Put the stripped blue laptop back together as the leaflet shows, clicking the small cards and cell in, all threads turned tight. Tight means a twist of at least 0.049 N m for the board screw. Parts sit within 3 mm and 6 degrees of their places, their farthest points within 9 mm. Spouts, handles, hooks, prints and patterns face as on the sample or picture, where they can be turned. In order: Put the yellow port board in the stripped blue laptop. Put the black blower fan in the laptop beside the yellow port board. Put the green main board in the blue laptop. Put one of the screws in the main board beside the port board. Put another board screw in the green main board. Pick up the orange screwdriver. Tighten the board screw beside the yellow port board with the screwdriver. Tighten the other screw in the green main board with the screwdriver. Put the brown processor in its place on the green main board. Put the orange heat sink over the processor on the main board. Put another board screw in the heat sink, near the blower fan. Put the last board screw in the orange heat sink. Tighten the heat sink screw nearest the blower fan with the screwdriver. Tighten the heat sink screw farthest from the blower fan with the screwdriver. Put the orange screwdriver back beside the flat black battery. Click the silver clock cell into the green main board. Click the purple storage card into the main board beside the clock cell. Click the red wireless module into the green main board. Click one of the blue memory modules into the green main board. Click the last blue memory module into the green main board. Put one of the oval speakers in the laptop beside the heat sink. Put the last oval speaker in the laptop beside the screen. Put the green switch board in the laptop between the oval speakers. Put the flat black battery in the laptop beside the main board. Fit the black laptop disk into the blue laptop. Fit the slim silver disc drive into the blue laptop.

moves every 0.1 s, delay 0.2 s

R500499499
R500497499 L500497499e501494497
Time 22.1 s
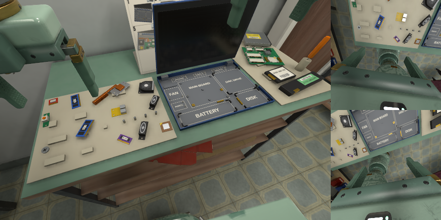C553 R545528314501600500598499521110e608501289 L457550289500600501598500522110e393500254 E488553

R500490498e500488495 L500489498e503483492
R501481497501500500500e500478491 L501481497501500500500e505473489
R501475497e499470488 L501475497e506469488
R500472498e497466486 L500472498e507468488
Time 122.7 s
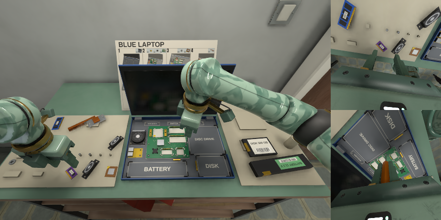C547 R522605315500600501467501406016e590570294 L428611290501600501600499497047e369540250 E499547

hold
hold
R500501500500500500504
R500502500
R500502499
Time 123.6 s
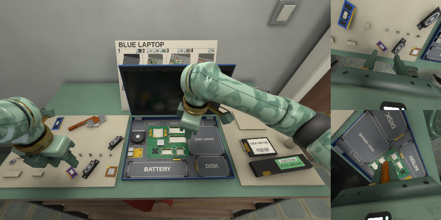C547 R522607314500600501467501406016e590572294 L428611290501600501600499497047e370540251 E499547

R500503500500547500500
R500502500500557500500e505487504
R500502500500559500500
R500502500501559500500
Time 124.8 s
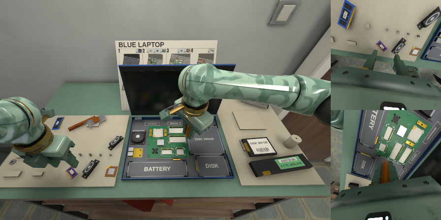C547 R522608315502600501447500584016e593554298 L428611290501600501600499497047e369540251 E499547

R500502500500560500500
R500502500500560500500
R500502500500559500500e501489500
R500502500500559500500
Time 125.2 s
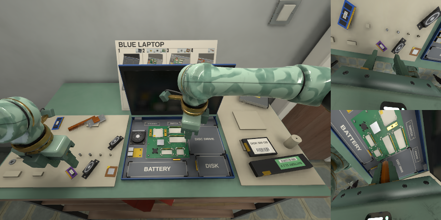C547 R522607315503600500521499598016e592547299 L428611290501600501600499497047e369540251 E499547

R500502500501560500500
R500502500501560500500
R500502500500559501500
R500502500500559501500
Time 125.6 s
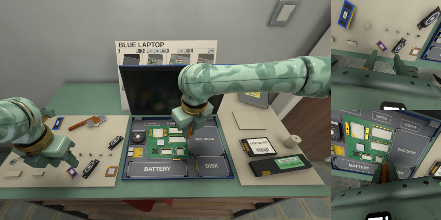C547 R522608315503600500593498536016e592541300 L428611291501600501600499497047e369540251 E499547

R500502500500556500500
R500502500500535500500
R500502499500513500500
hold
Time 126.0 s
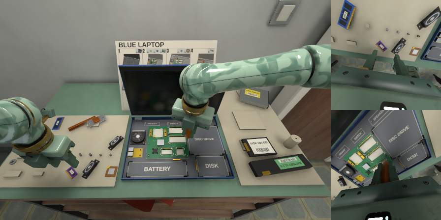C547 R522608315502600499590498456016e591534300 L428611291501600501600499497047e369540251 E499547

hold
R500498500500495500500
R501494500500487500500
R501494500500469500500e503509500
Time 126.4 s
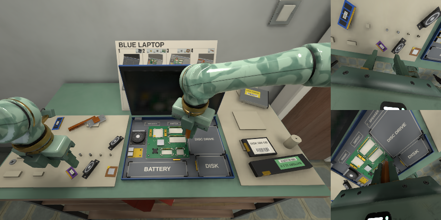C547 R522608315502600500588498453016e591533300 L428611290501600501600499497047e370540251 E499547

R500498499500452500500
R500500499500444500500
R500499500500443500500
R500500500500442500500
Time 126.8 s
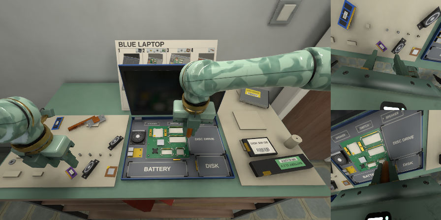C547 R522606315502600500600498505016e592536299 L428611290501600501600499497047e369540250 E499547

R500500500500442500500
R500500500500443500500
R500500499500442500500e502519498
R500499499500442500500
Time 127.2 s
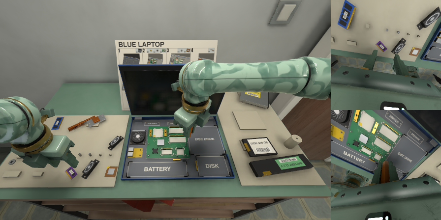C547 R522606315502600500561499579016e592542299 L428611290501600501600499497047e369540250 E499547

R501499499501442500500
R500500500501442500500
R500500500500443500500
R500500500500442499500e499518498
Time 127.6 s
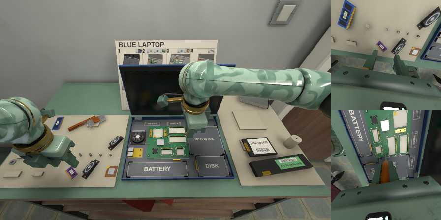C547 R522606315502600501489500599016e593550299 L428611290501600501600499497047e370540251 E499547

R500500499500443500500
R500500499500443500500
R500499500500443500500
R500500500500442500500e497519495
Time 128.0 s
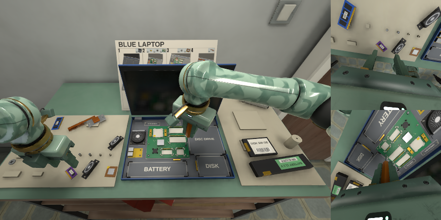C547 R522606314502600501412501547016e593557297 L428611290501600501600499497047e369540250 E499547

R500500500500442500500
R500500499501442500500
R500500499500442500500e495519495
R500500500500443499500
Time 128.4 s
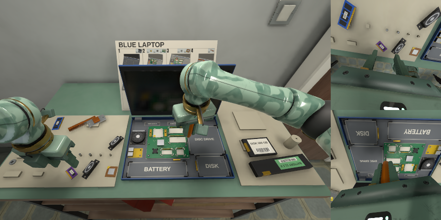C547 R522606315501600501407501463016e591565296 L428611290501600501600499497047e369540251 E499547

R500501500500446500500
R500504500500466500500
R500506499500492500500
R500504499500523500500e501500500
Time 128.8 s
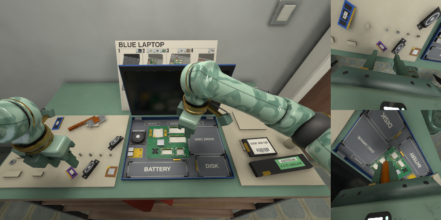C547 R522607315500600500463500407016e589572294 L428611290501600501600499497047e370540251 E499547

R500502500501547500500e504492503
R500502500501558500500
R501502500501560500500
R501502501500560500500
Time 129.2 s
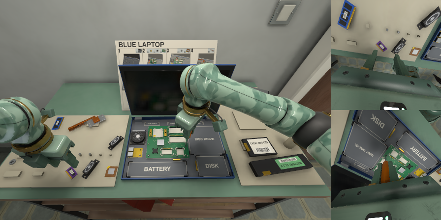C547 R522608314500600501428501431016e590572294 L428611290501600501600499497047e369540251 E499547

R501502501500560500500e503485504
R500502500500560499500
R500502500501560499500
R501502500501560500500
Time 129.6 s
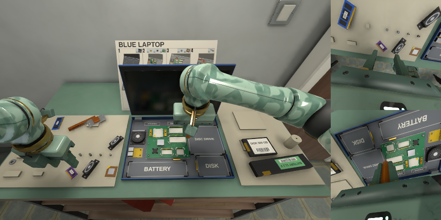C547 R522608315501600501401501512016e592564296 L428611290501600501600499497047e369540251 E499547

R501502500500560500500e502487502
R501502500500560500500
R500502500500560500500
R500502500500560500500
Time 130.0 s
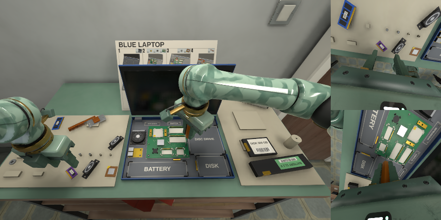C547 R522608315502600501446500584016e593557298 L428611290501600501600499497047e369540251 E499547

R500502500500560500500
R500502500500560500500e500487502
R500502500500560500500
R500502500500560500500
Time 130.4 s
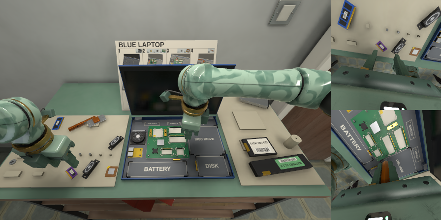C547 R522608315503600500532499595016e592549299 L428611290501600501600499497047e370540251 E499547

R500502500501560500500
R501502500501560500500
R501502501500560500500e499488500
R501502501500560500500
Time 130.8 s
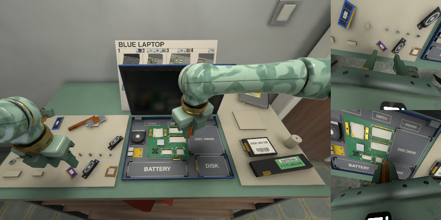C547 R522608315502600500589498546016e592542300 L428611290501600501600499497047e369540251 E499547

R500502500501556500500
R500502500501535500500
R500501501500514500500
hold
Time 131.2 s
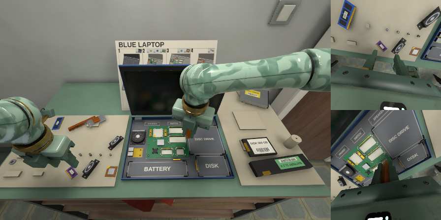C547 R522608315501600500590499457016e592536300 L428611290501600501600499497047e369540251 E499547

hold
R501501500
R501501500501500500500
hold
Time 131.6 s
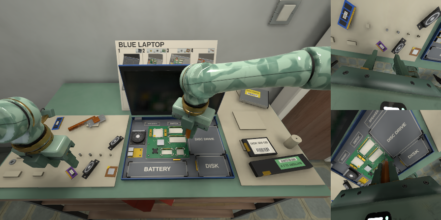C547 R522608315501600499588498452016e591535300 L428611290501600501600499497047e369540251 E499547

hold
R500498500501495500500
R500494500501487500500
R500494500500470500500
R500497499500452500500
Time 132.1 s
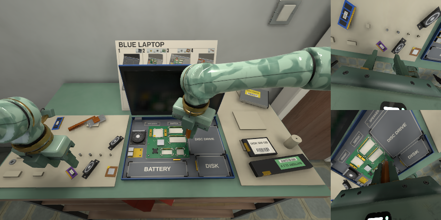C547 R523608315501600500589499455016e592535299 L428611290501600501600499497047e370540251 E499547

R500500500500444500500e502518500
R500500500500443499500
R500500500500442499500
R500500499500442500500
